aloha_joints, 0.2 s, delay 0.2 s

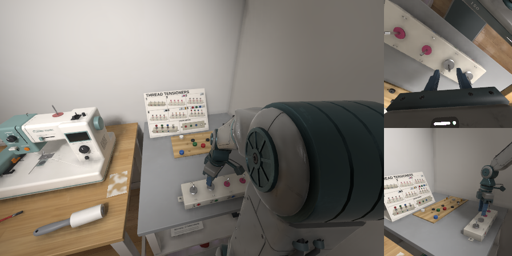R joints 21 -4 8 137 7 43 -55, 362 -50 102, 7 5 -100, -62 78 0, 42. Torso joints 444. Base. Camera 7 129 633, 80 -20 -57, -25 -97 0
[0.366, -0.066, 0.147, 2.392, 0.114, 0.759, -0.968, 0.38, 0.444, 0.000, 0.000, 0.000]

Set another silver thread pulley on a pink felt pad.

[0.414, 0.024, 0.100, 2.211, 0.066, 0.853, -0.801, 0.38, 0.444, 0.000, 0.000, 0.000]
